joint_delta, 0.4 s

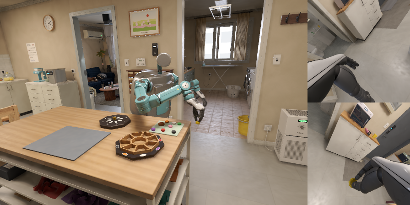R joints 87 50 -61 109 50 -93 64, 595 -265 925, 0 0 -100, 96 -27 0, 1, tips 15 35 124, 16 59 125, 7 44 67. L joints -19 47 39 144 57 -92 20, 332 387 815, -19 0 -98, -98 0 19, 96, tips 15 12 123, 21 -106 124, 4 -106 125. Torso joints 188. Base. Camera 986 -1210 1337, -59 76 -28, 79 61 -4

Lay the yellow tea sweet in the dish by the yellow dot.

R500500500501500500500499t500504499i500496499m500500500 L500500501500500500500500 B522512390
